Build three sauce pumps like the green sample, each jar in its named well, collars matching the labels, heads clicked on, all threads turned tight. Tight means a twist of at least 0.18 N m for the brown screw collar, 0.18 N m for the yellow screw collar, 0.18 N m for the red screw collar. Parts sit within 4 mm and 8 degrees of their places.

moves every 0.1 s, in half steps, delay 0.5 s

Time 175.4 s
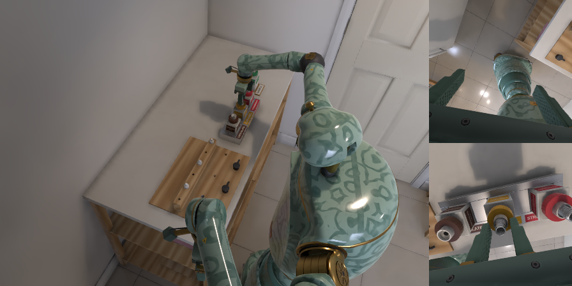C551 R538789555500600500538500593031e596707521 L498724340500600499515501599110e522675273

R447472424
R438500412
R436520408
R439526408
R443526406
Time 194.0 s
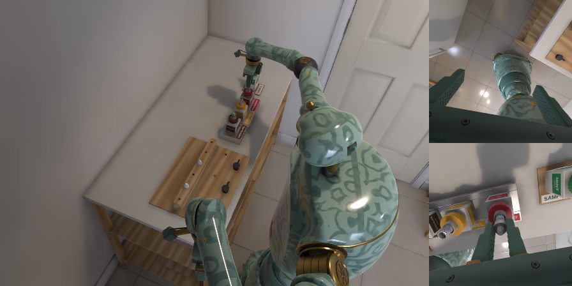C551 R548784578500600500538500592019e592713522 L498724340500600499515501599110e522675273

R498454499
R487438480
R466442452
R445464427
R435492412
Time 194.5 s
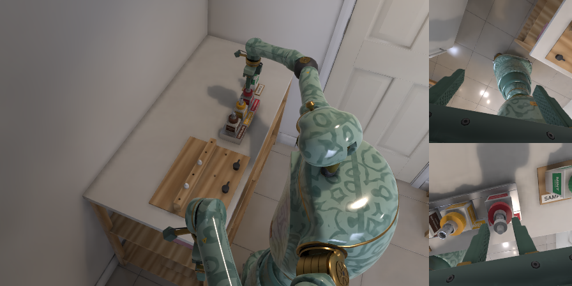C551 R548784578500600500538500592036e592713522 L498724340500600499515501599110e522675273

R432512407
R433522406
R434524404498500499500
R435524402
R437524404
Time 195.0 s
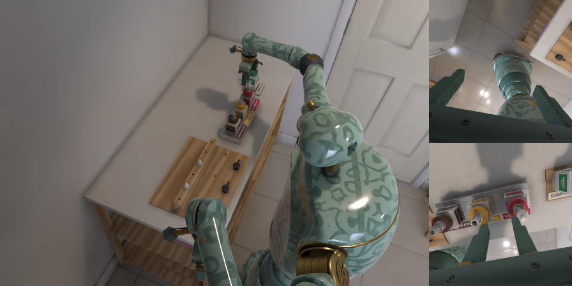C551 R540772567500600501538500592036e596709522 L498724340500600499515501599110e522675273

R440524403
R444524401
R444522397
R447522396
R449522398e443526493
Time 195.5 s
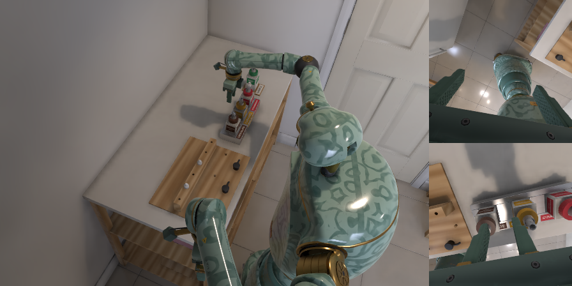C551 R523778543500600501538499592036e592712522 L498724340500600499515501599110e522675273

R452524397
R453522396
R457524394
R458522395
R458524395
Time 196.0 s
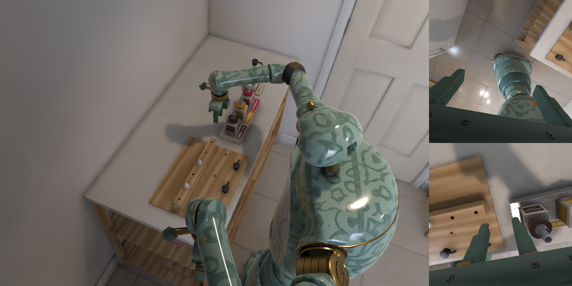C551 R508784517500600500538500592036e581720521 L498724340500600499515501599110e522675273

R462528400
R469532420500500500500
R482536450
R494530478
R499516494
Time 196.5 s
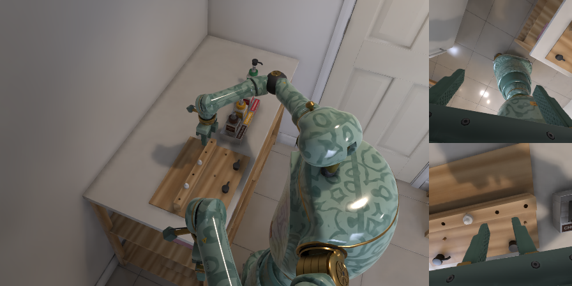C551 R496790490500600500538500592036e565727517 L498724340500600499515501599110e522675273

R500502500
hold
hold
R500518500
R500536500
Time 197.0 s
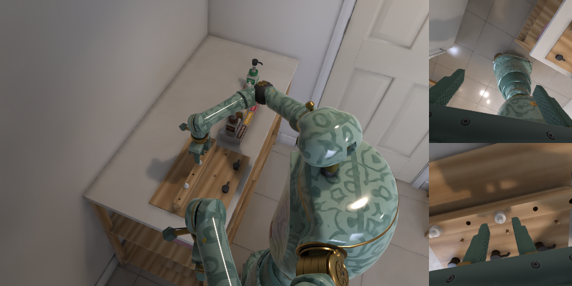C551 R491798475500600500538500592036e553735511 L498724340500600499515501599110e522675273

R500540500
R500528500
R502516501
hold
hold
hold
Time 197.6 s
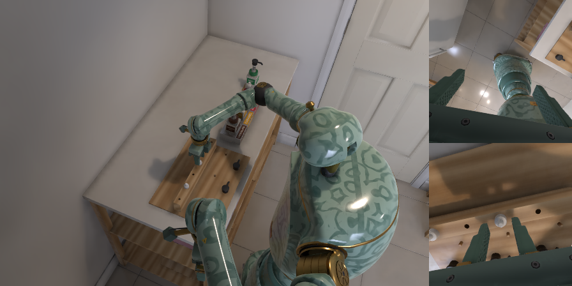C551 R491802475500600500538500592036e553737510 L498724340500600499515501599110e522675273

R500498500500500500478
hold
hold
R501500498
R501484498
R501454498
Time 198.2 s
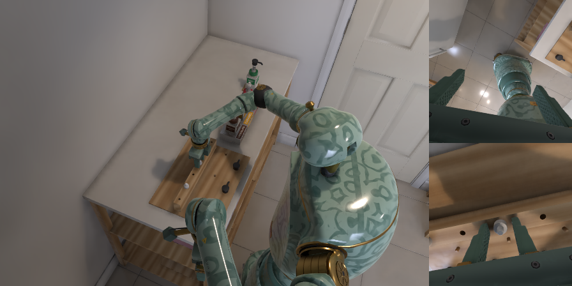C551 R491806475500600500538500592036e553739509 L498724340500600499515501599110e522675273

R500422500
R502400501
R509396514
R524402538
R540424564
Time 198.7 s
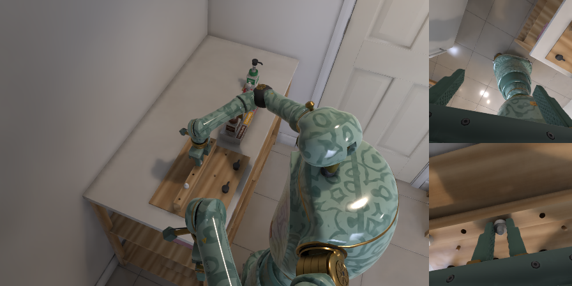C551 R491804475500600500538500592019e553738509 L498724340500600499515501599110e522675273

R551448585
R559468596
R560478597
R559482598
R559482598
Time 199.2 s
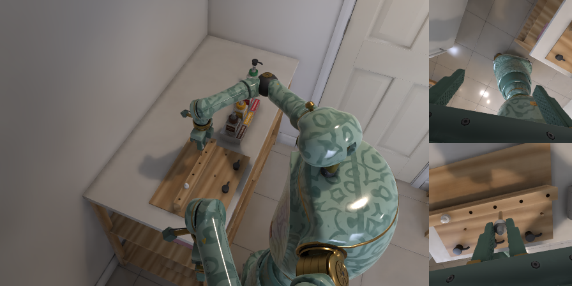C551 R493780480499600500538500592019e555727514 L497725340500600499515501599110e522675273

R561482600
R561482600
R559482598
R559482598
R559482598
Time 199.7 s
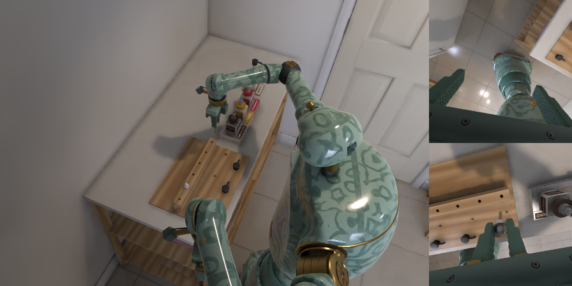C551 R508772504500600500538500592019e576718521 L498724340500600499515501599110e522675273

R559484598
R559486596
R557490594
R547502577
R530518550
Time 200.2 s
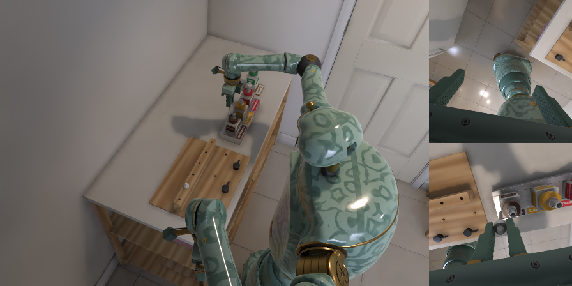C551 R524768530500600500538500592019e594710522 L498724340500600499515501599110e522675273

R513522522502500501500
hold
R502502501
hold
hold
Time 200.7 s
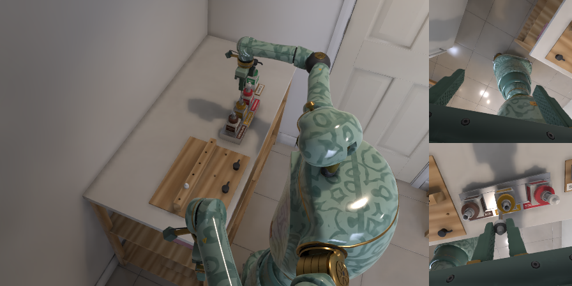C551 R537766553500600500538500592019e601706521 L498724340500600499515501599110e522675273

R500502500
R500508500
R501522498
R501534498
R500534500
R500524500
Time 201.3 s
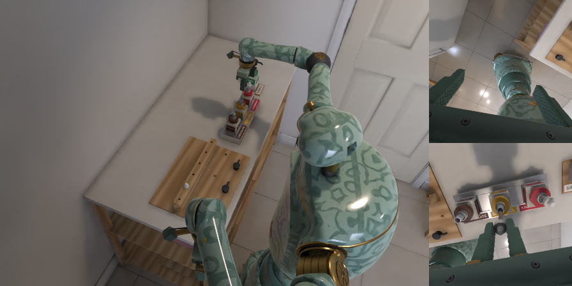C551 R538769555500600500538500592019e602706520 L498724340500600499515501599110e522675273

R500514500
R501508498
R500506500
R500508500
hold
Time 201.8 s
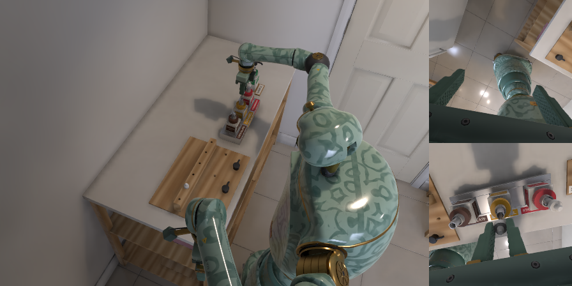C551 R538775555500600500538500592019e601707521 L498724340500600499515501599110e522675273

hold
hold
R503512500
R503524500
R502526501
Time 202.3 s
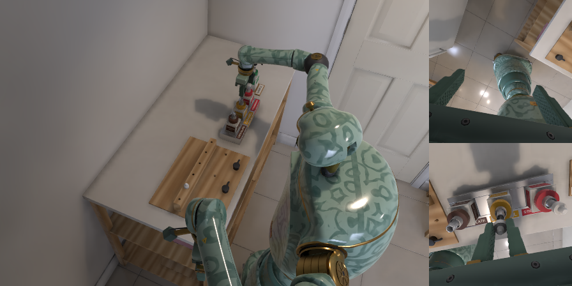C551 R538778555500600500538500592019e600708521 L498724340500600499515501599110e522675273

R500520500
R501514498
R501508498
hold
R500500500
hold
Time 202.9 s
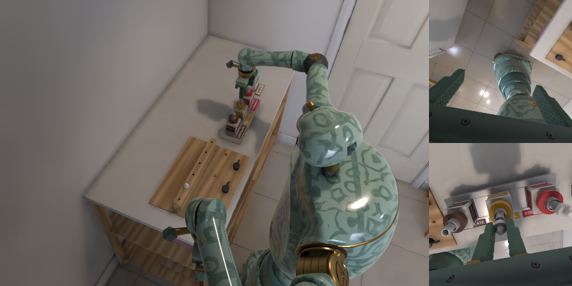C551 R539782555500600500538500592019e600708521 L498724340500600499515501599110e522675273

hold
R500498500500500500517
hold
hold
hold
R501484498
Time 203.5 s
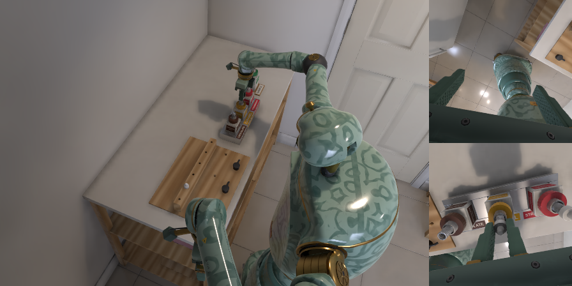C551 R538784555500600500538500592019e599709521 L498724340500600499515501599110e522675273

R501458498
R489440482
R467440453
R448460432
R439488418
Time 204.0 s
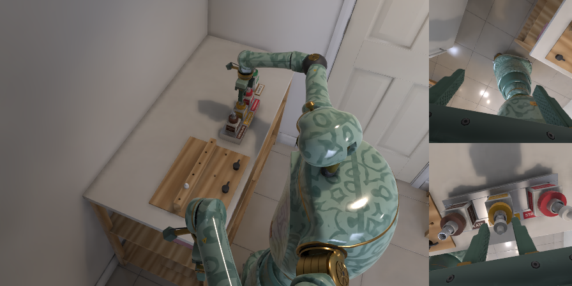C551 R538784555500600500538500592036e599709521 L498724340500600499515501599110e522675273

R437510411
R436518408
R436520408
R438520409
R439520408e440526500
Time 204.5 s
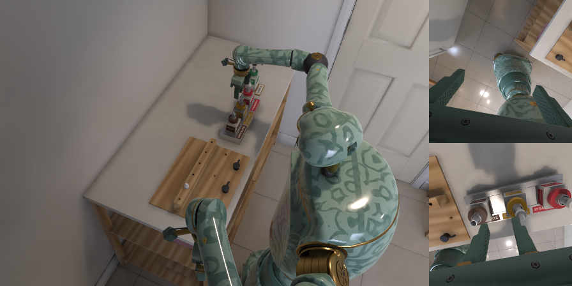C551 R531772544500600501538500592036e599707521 L498724340500600499515501599110e522675273

R441520404e434526496
R443520403
R445522402498500499500
R447520404
R448520402
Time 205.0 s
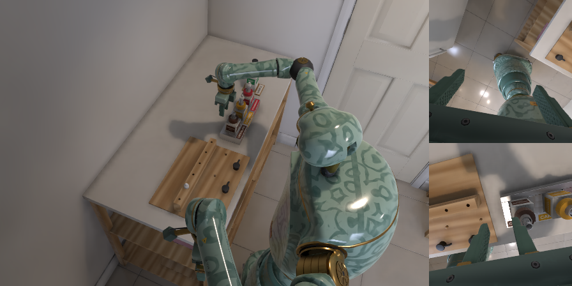C551 R514777521500600501538500592036e588714522 L498724340500600499515501599110e522675273

R452520400
R455520400
R456520398
R456520398
R456520398
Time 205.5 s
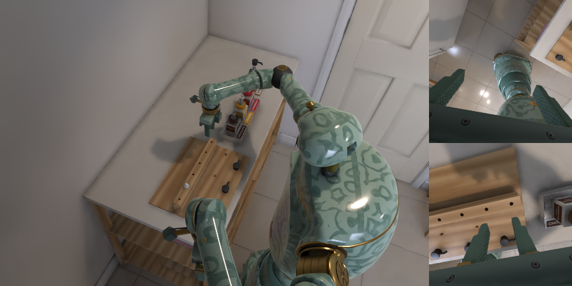C551 R499783496500600500539500592036e569722519 L498724340500600499515501599110e522675273

R459522397
R462524400
R464526404
R471530424
R483534453
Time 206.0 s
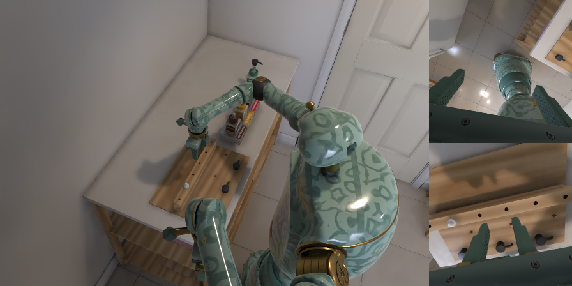C551 R487788470500600500539500592036e549729510 L498724340500600499515501599110e522675273

R493528480
R499514494
hold
hold
hold
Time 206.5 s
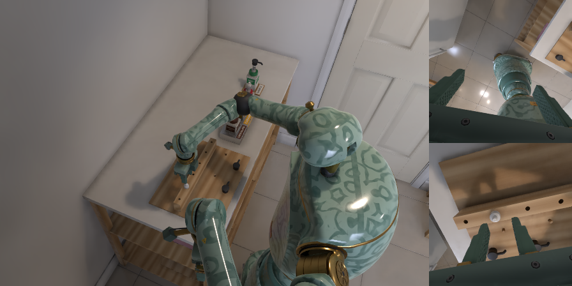C551 R478796447500600500539500592036e532735495 L497724340500600499515501599110e522675273

R502518501
R502536501
R503540500
R501530498
R500516500
hold
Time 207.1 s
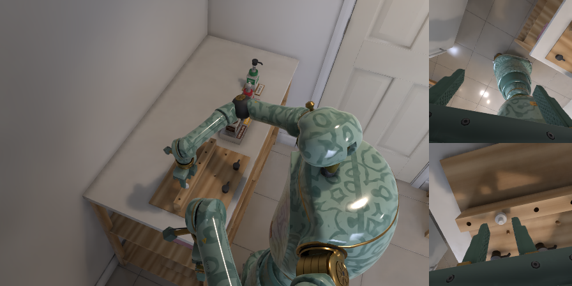C551 R478798445500600500539500592036e531737493 L498724340500600499515501599110e522675273

hold
hold
R502498501500500500478
hold
hold
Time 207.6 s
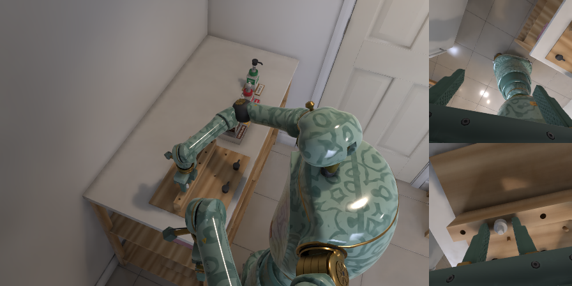C551 R478806445500600500538500592036e532741491 L498724340500600499515501599110e522675273

R501500498
R501484498
R501456498
R500426500
R502404501
R509398512
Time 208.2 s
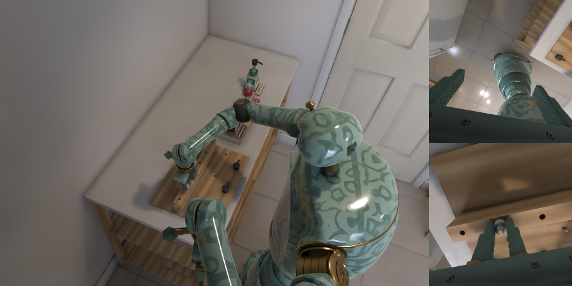C551 R478806445500600500538500592019e532741492 L498724340500600499515501599110e522675273

R521402533
R534422558
R548446580
R555468593
R558478597
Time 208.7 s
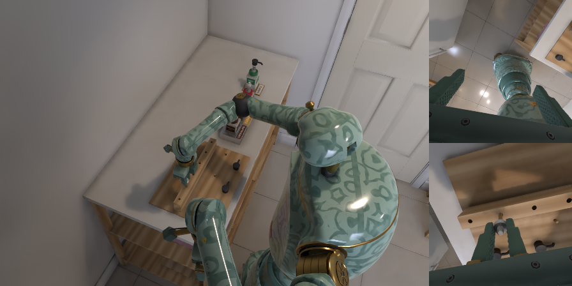C551 R478793445499600500539501592019e531734494 L498724340500600499515501599110e522675273

R558484597
R557486597
R557486597
R557484597
R559484598
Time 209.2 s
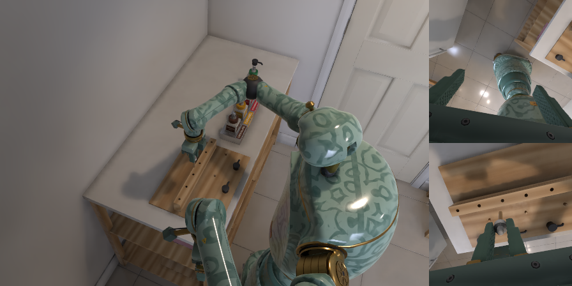C551 R487775461499600500539501592019e542723507 L498724340500600499515501599110e522675273

R557484597
R557486594
R557484594
R557484597
R557486597
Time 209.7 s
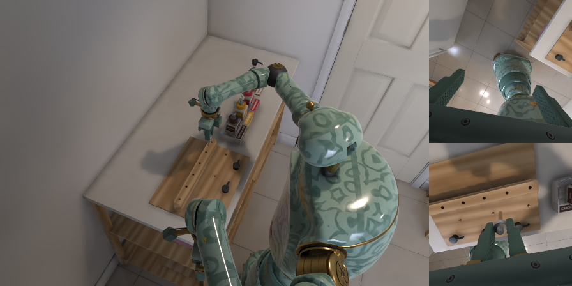C551 R501771486500600499538501592019e566718519 L498724340500600499515501599110e522675273

R555488593
R553492589
R544504572
R528518546
R513522522502500501500
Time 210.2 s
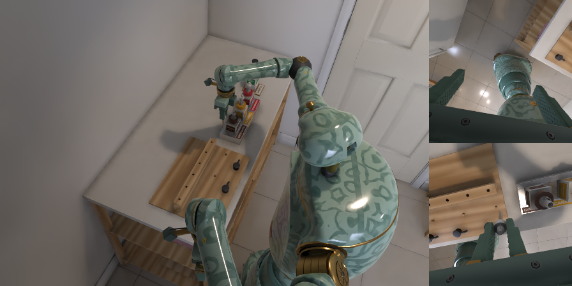C551 R516767511500600499538500592019e588713522 L498724340500600499515501599110e522675273

R504512508
hold
hold
R498502499
R498506499
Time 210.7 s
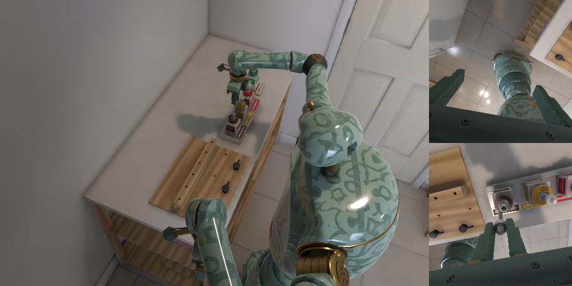C551 R528767530500600499538500592019e599709521 L498724340500600499515501599110e522675273

R500522500
R500534500
R500534500
R501524498
R501514498
R503508500
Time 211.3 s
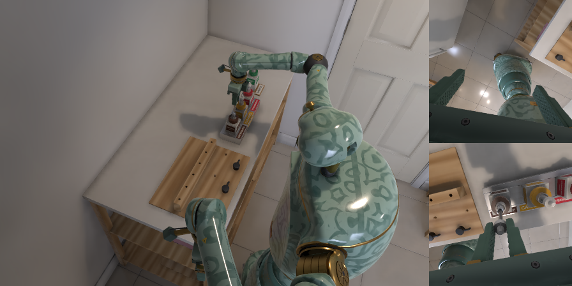C551 R529770532500600500538500592019e600709521 L498724340500600499515501599110e522675273

R502508501
R500508500
R500504500
hold
hold
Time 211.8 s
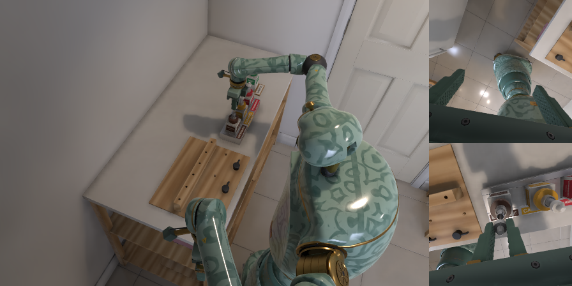C551 R529777531500600500538500592019e599709521 L498724340500600499515501599110e522675273

R500512500
R500524500
R500528500
R500522500
R501514498
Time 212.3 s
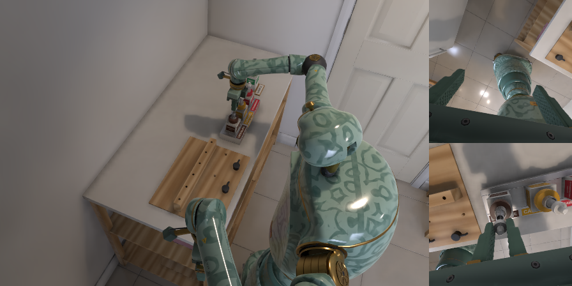C551 R529778532500600500538500592019e599709521 L498724340500600499515501599110e522675273

R501506498
hold
hold
R500500500500500500528
hold
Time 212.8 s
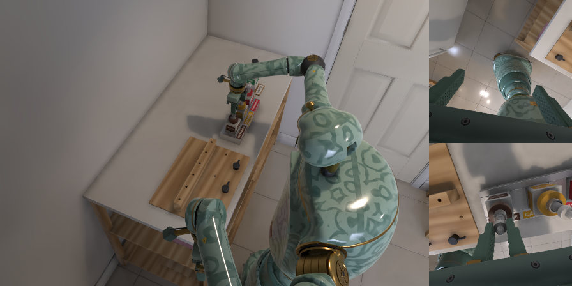C551 R529784532500600500538500592019e598710521 L498724340500600499515501599110e522675273

hold
hold
R500496500500498500500
R500480500500486500500
R501462498500470500500
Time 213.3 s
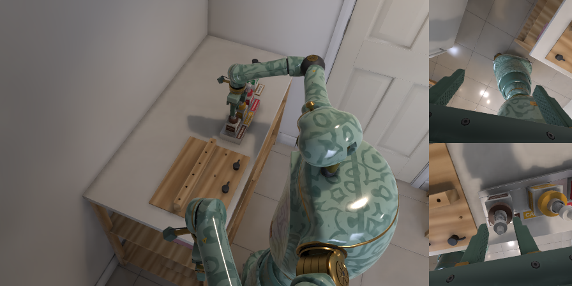C551 R529784532500600500538500592048e598710521 L498724340500600499515501599110e522675273

R500448493500462500500
R496446482500460500500
R490470460500460500500
R484502441500460500500
R483528433500460500500
R486540432500462500500
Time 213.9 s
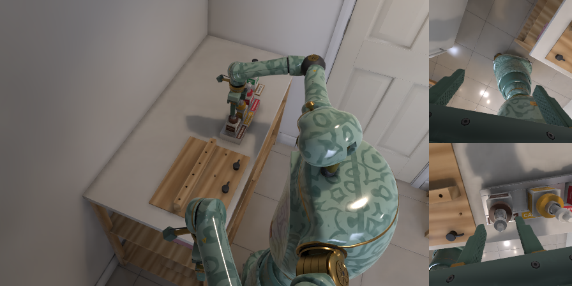C551 R528781532500600500529500596047e598710521 L498724340500600499515501599110e522675273

R490544436500462500500
R495546436500460500500
R499548437500460500500
R502548437500460500500
R506548438500462500500
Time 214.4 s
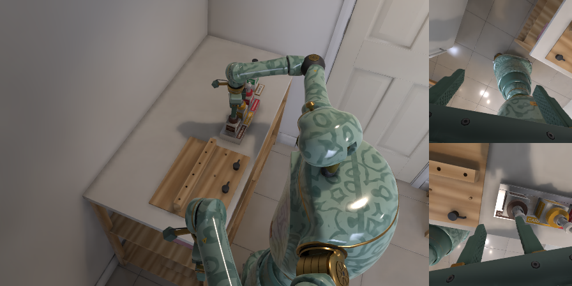C551 R525778519500600500489500599047e596711522 L498724340500600499515501599110e522675273

R511548438500462500500
R515548439500462500500
R517548440499460502500
R520550443499460502500
R519550447500460500500
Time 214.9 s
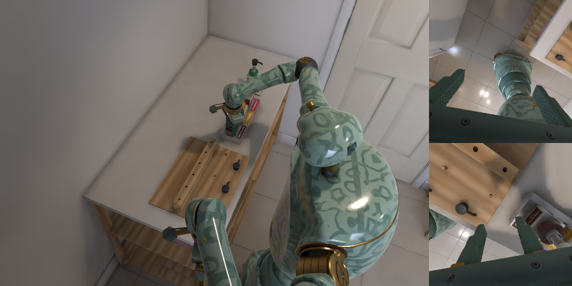C551 R524789504500600500458500591047e591714522 L498724340500600499515501599110e522675273

R519546454500460500500e475520497
R515542463500462500500
R508534479500462500500
R506528492500464500500
R503516500500476500500
